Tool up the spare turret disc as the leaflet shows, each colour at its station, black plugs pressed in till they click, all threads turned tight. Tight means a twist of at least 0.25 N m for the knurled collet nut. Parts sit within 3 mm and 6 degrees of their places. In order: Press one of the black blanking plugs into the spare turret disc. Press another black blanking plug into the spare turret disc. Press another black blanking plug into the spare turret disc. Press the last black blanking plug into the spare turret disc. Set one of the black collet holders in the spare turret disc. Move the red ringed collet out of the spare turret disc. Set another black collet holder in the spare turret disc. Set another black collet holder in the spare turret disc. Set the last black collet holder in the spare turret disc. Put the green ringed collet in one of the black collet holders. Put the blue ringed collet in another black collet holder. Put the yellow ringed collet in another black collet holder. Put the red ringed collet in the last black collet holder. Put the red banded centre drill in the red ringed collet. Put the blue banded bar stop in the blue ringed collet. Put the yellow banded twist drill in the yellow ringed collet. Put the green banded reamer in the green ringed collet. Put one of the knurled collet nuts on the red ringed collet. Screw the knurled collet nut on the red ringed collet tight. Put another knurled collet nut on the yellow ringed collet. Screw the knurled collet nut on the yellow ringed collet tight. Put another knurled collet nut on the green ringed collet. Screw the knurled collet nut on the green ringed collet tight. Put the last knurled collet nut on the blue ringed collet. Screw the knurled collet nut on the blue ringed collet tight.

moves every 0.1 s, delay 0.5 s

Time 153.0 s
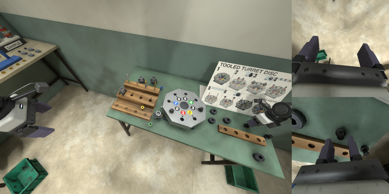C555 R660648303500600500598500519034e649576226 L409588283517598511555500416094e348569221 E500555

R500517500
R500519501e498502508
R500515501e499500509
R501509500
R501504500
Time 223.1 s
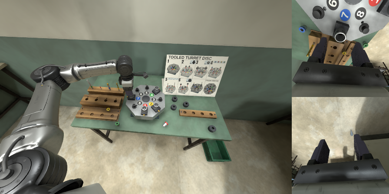C554 R603596194500600500600500496061e600570115 L474619347500600500503500400060e394578330 E540554

R500481500e500480500 L500481500e500481500
R500480500e500479500 L500480500e500480500
R500480500e500479500 L500480500e500479500
R500480500e500479500 L500480500e500479500
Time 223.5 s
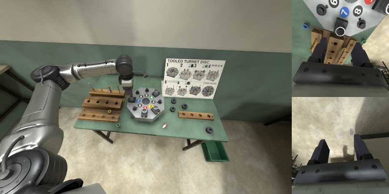C554 R604590196500600500600500496061e602565117 L476613348500600500503500400060e396573331 E540554

R500480500e500480500 L500480500e500479500
R500479500e500480500 L500479500e500480500
R500480500e500480500 L500480500e500480500
R500481500e500480499 L500481500e500480500
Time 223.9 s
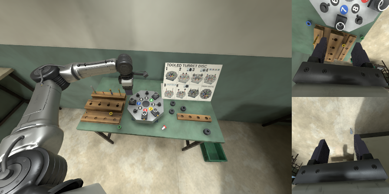C554 R606594197500600500600500497061e604569118 L477616349500600500503500400060e398576331 E540554

R500484500e499480499 L500483500e500481500
R500488500e499483498 L500489500e499484500
L500495500
L500499500
